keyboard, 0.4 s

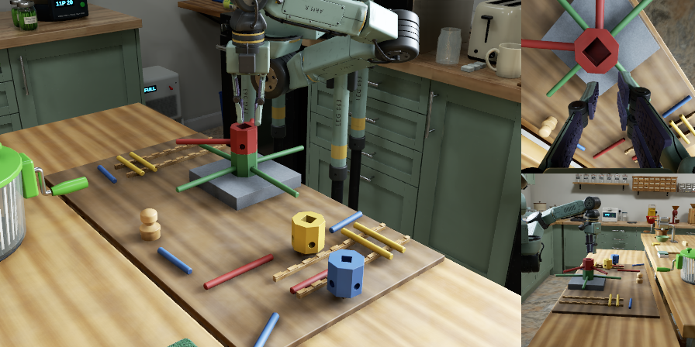R -27 427 1195, 0 100 0, 100 0 -5, 23. Base. Camera 621, 0 43 90, 100 1 0

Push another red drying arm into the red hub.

> f27 s76 q29 z3
